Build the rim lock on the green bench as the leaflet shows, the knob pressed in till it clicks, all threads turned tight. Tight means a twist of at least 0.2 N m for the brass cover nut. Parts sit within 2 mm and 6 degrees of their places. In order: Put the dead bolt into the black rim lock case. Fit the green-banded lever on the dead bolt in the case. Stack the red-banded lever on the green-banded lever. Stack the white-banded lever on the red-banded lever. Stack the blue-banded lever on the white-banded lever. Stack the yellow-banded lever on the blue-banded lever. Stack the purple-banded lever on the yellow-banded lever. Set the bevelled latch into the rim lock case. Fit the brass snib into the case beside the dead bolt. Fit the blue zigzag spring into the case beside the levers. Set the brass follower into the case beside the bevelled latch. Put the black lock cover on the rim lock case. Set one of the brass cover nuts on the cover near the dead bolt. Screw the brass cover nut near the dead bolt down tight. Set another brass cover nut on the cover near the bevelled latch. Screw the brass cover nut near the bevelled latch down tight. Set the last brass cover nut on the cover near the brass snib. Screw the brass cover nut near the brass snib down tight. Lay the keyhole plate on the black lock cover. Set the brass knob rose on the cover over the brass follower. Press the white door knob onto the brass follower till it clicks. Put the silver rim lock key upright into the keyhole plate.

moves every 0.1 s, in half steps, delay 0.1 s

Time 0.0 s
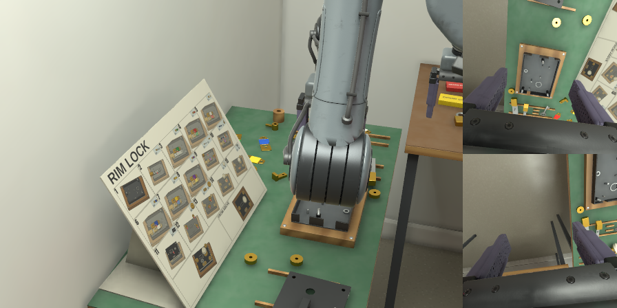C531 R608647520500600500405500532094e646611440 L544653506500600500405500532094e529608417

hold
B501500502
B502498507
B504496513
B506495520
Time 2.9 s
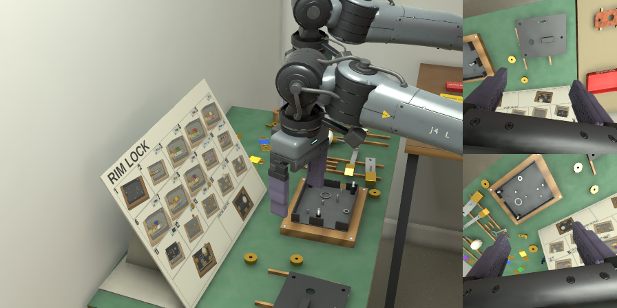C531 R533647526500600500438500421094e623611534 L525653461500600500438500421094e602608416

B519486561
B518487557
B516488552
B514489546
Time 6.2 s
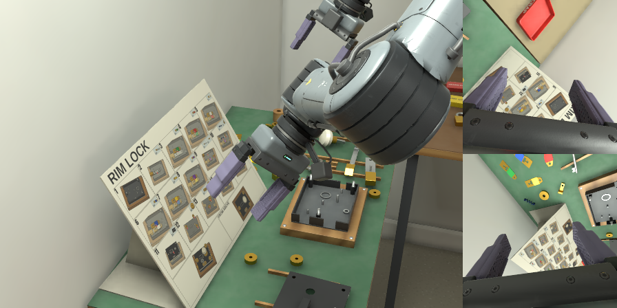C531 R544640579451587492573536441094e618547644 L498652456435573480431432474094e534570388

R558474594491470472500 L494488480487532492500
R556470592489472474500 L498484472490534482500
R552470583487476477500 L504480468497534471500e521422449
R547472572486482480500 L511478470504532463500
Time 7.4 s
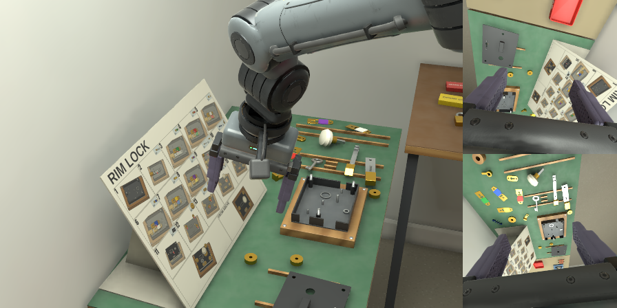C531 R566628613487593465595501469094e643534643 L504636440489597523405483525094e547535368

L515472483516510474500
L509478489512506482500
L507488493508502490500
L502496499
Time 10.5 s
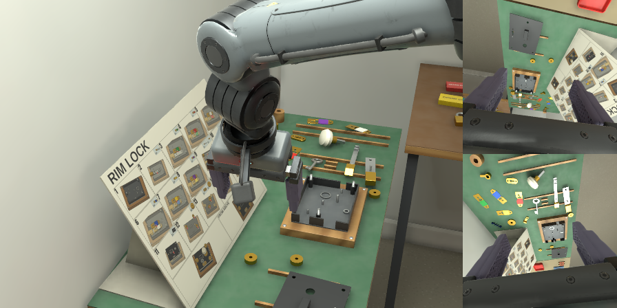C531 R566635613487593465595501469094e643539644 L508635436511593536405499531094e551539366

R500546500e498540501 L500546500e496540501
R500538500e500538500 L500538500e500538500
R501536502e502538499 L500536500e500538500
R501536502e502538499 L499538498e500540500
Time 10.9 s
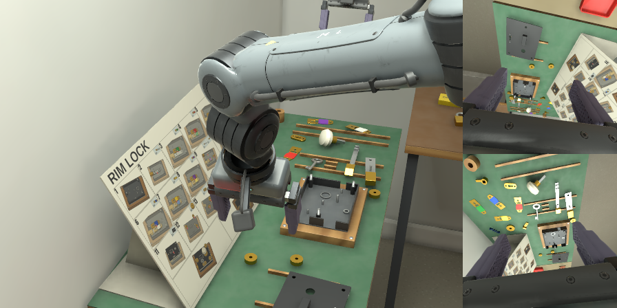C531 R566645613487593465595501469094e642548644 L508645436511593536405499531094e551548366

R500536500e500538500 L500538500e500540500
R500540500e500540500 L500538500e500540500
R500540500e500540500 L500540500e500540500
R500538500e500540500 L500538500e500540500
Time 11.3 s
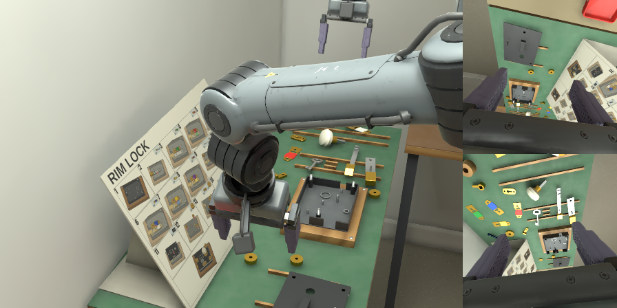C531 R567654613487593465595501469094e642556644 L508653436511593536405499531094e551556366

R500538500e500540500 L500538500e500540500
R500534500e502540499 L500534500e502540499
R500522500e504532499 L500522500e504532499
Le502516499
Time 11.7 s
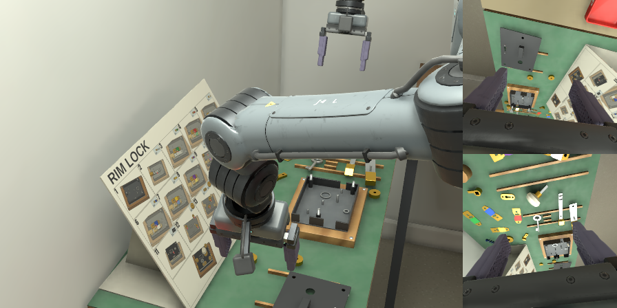C531 R567661613487593465595501469094e643565644 L508661436511593536405499531094e551565366

hold
hold
hold
hold
R504512482502500499460
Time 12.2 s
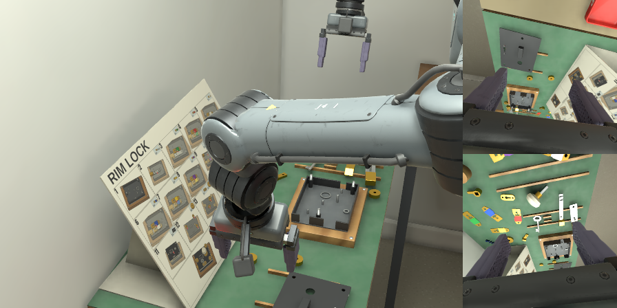C531 R567662613487593465595501469094e643567643 L508662436511593536405499531094e551567366

R510524461508498497460
R515538438513496496460
R521548424518494496500
R525552416520494496500
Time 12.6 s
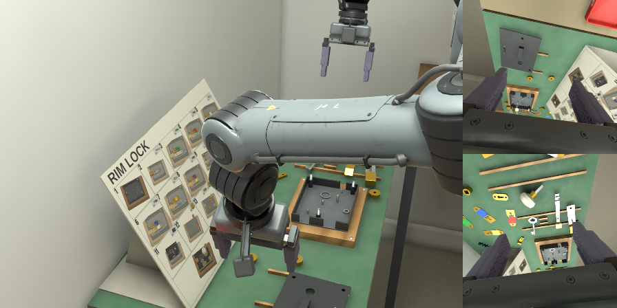C531 R569667605490595470595501470094e640569644 L508662436511593536405499531094e551567366

R524552414519494494462e420528507
R522552415519494494500e404540502
R522552415520494496500e389552490
R526552413517494494500
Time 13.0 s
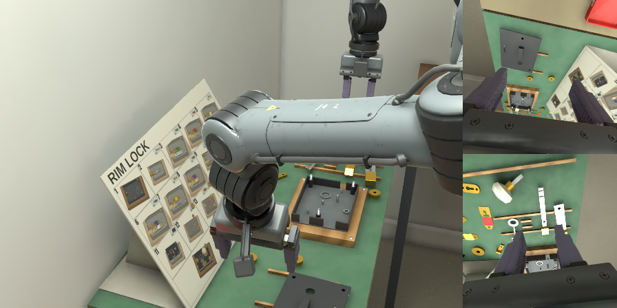C531 R574678586495599484597501475042e623576645 L508662436511593536405499531094e551567366

R523550417517494494500
R518554429517494494500
R515554442513496496500
R511546469
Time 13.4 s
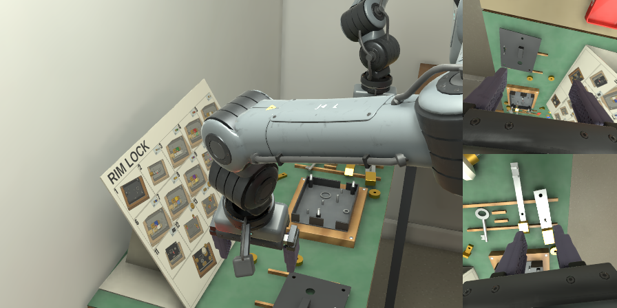C531 R579690568499600497598500480042e596591637 L508662436511593536405499531094e551567366

R504534492
R499518504
hold
hold
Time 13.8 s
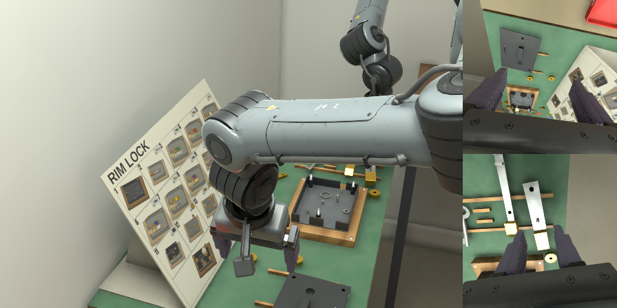C531 R580698564500600500598500480042e591598632 L508662436511593536405499531094e551567366

hold
R500516500500500500496
R500532500e496510493
R503536501e495510491
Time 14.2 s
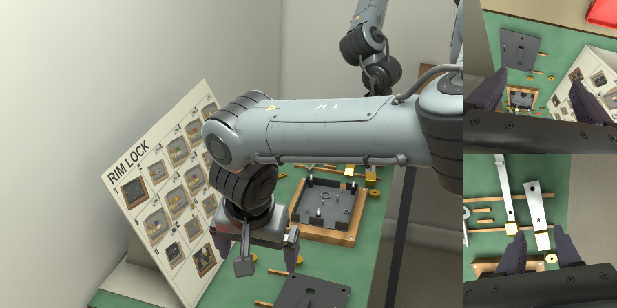C531 R580699564500600500598500480042e592598632 L508662436511593536405499531094e551567366

R501532502e504514492
R500528500500500500500
R500524500
R500514500
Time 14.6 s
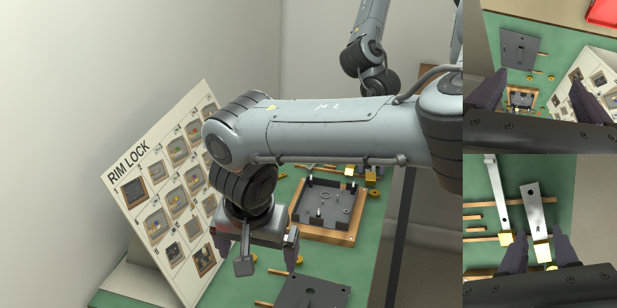C531 R580707564500600500598500480038e591601631 L508662436511593536405499531094e551567366

hold
hold
R500500500500500500462
hold
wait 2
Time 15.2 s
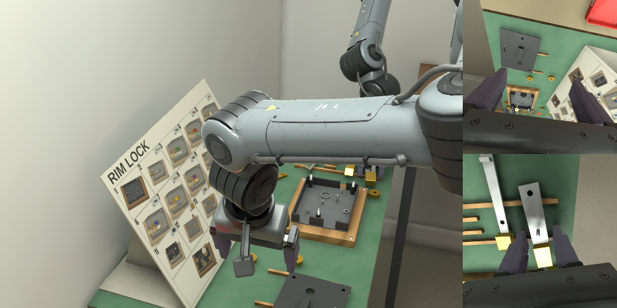C531 R580709564500600500598500480038e592602630 L508662436511593536405499531094e551567366

hold
hold
hold
hold
R500476500
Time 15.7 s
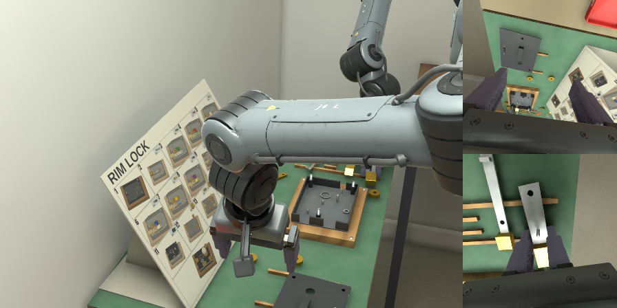C531 R580709564500600500598500480024e592602630 L508662436511593536405499531094e551567366

R499452498
R492434490
R480428473500502500500
R465446444500504500500e420496457
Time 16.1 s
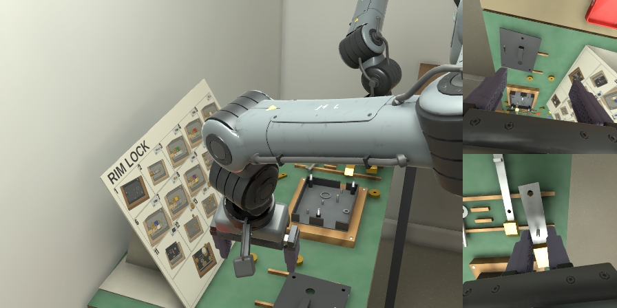C531 R579697563500600500598500480024e590599631 L508662436511592536405499531094e551567366

R451470422502506499500e385500426
R442488408502506499500e378498406
R439496406500508500500e388486398
R442498408500508500500e408484400
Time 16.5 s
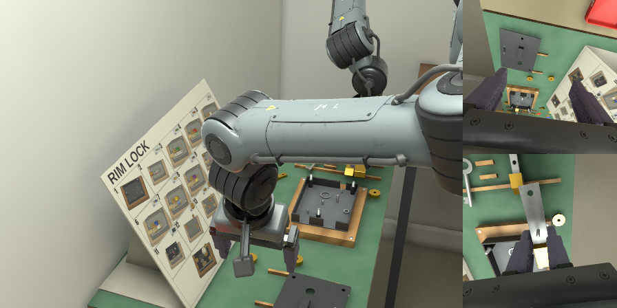C531 R568692545500600501597500476024e569598617 L508662436511593536405499531094e551567366

R442498408500506500500e422480399
R442500408498506501500e441486404
R444502415498506501500e461500414
R460512435500506500500e479512437
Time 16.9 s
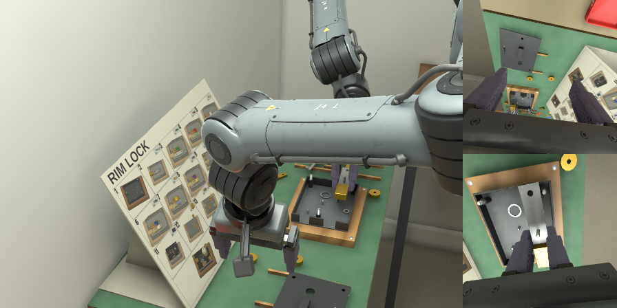C531 R555692525500600501595500470024e551594594 L508662436511593536405499531094e551567366

R473524458500504500500e492518456
R489530480e501518478
R497528497e504514494
R500516500
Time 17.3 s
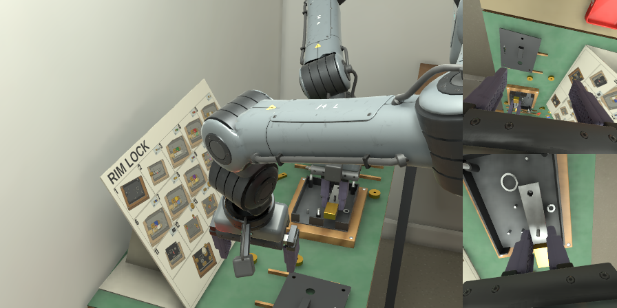C531 R551697517501600501595499468024e548598583 L508662436511593536405499531094e551567366

hold
hold
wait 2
R498502501
R498506501
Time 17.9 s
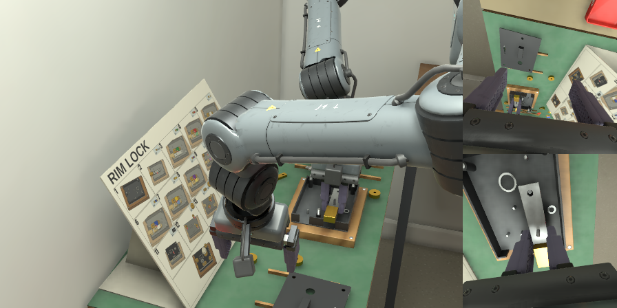C531 R551699517501600501595500468024e549599583 L508662436511593536405499531094e551567366

R500506500
R500504500
R498504501
R498504501
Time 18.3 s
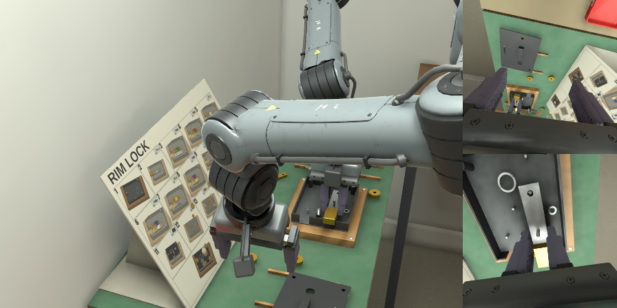C531 R550700517501600501595500468024e549600583 L508662436511593536405499531094e551567366

R501506502
R500508500
R500508500
R500508500
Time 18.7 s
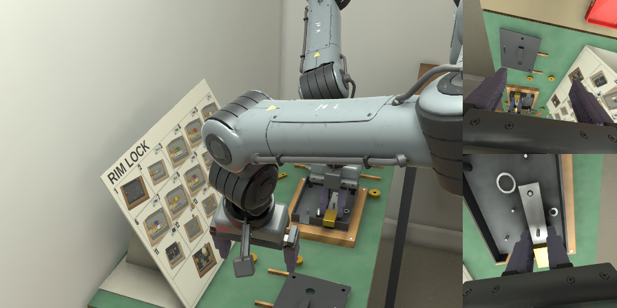C531 R550702517501600501595500468024e549600583 L508662436511593536405499531094e551567366

R500508500
R500510500
R500510500
R500508500
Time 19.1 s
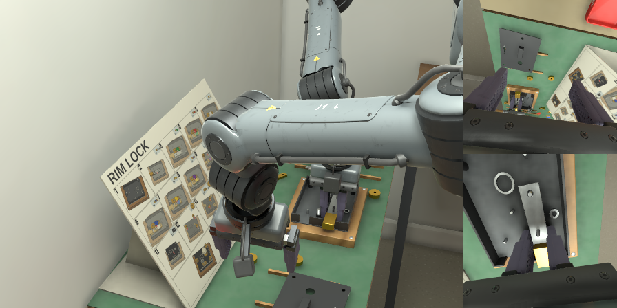C531 R550704517501600501595500468024e550602583 L508662436511593536405499531094e551567366

hold
hold
R500502500500500500510
R500502500500500500504
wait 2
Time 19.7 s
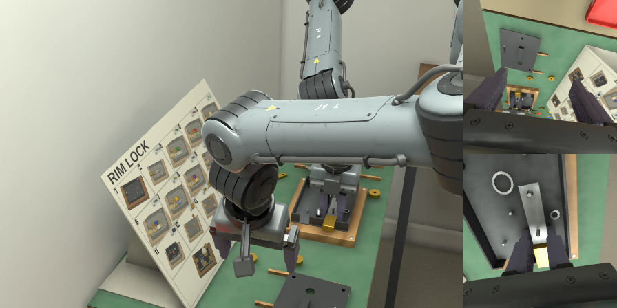C531 R550705517500600501595500468024e550602583 L508662436511593536405499531094e551567366

hold
hold
R500496500
R500474500
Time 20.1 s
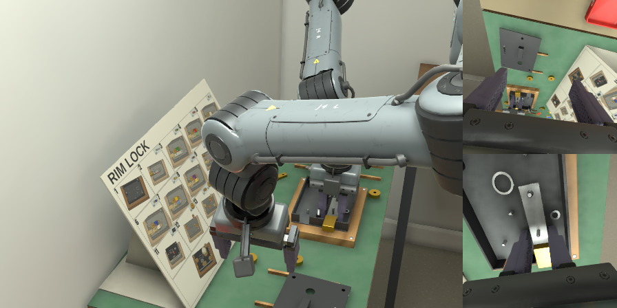C531 R550705517500600501595500468028e550602582 L508662436511593536405499531094e551567366

R499450503
R488442521
R476446548500498500517
R461468578500496500500e507452567
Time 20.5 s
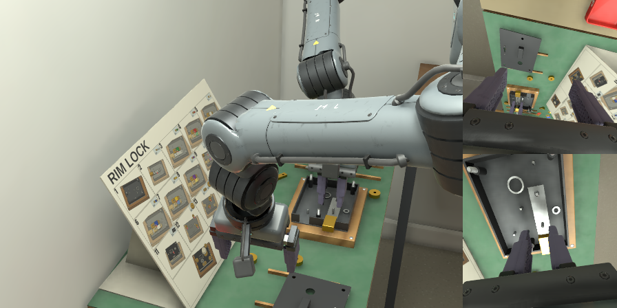C531 R548694520500600501595500468028e549597586 L508662436511593536405499531094e551567366

R450490597500494500500
R446500604500494500500
R447502606500494500500
R445500607500494500500
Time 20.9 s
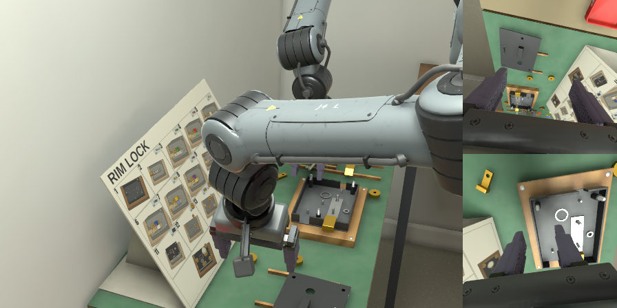C531 R539692539500600501596500472045e553589602 L508662436511592536405499531094e551567366

R445500607500494500500
R445500607500494500500
R446500604500494500500e522474535
R446500604500494500500e518474528
